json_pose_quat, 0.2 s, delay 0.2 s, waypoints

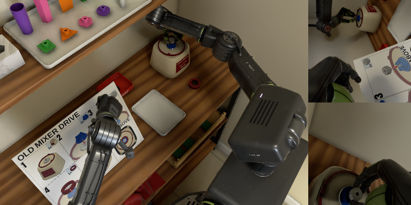R 586 -432 166, 1 1 -100, -36 -93 -1, 18, tips 15 31 124, 24 65 125, 6 63 125, -10 43 56, -22 42 51. L 512 94 294, 69 5 -72, -8 100 0, 30, tips 15 -15 124, 15 -78 126, 7 -43 74, -10 -40 66, -21 -39 60. Base. Camera 75 409 1144, 32 -45 -84, -80 -60 1
{"right": {"position": [0.586, -0.432, 0.166], "rotation": [0.004, -0.983, 0.184, -0.005], "gripper": 0.018, "thumb": [0.015, 0.031, 0.124], "index": [0.024, 0.065, 0.125], "middle": [0.006, 0.063, 0.125], "ring": [-0.010, 0.043, 0.056], "little": [-0.022, 0.042, 0.051]}, "left": {"position": [0.512, 0.094, 0.294], "rotation": [0.371, -0.038, 0.928, 0.014], "gripper": 0.030, "thumb": [0.015, -0.015, 0.124], "index": [0.015, -0.078, 0.126], "middle": [0.007, -0.043, 0.074], "ring": [-0.010, -0.040, 0.066], "little": [-0.021, -0.039, 0.060]}, "base": [0.000, 0.000, 0.000]}

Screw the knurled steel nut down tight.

{"right": {"position": [0.586, -0.431, 0.165], "rotation": [0.005, -0.985, -0.173, -0.004], "gripper": 0.036, "thumb": [0.015, 0.022, 0.124], "index": [0.024, 0.073, 0.126], "middle": [0.006, 0.074, 0.125], "ring": [-0.010, 0.041, 0.062], "little": [-0.022, 0.041, 0.054]}, "left": {"position": [0.513, 0.093, 0.294], "ring": [-0.010, -0.041, 0.066], "little": [-0.021, -0.039, 0.059]}, "base": [-0.001, 0.000, 0.000]}
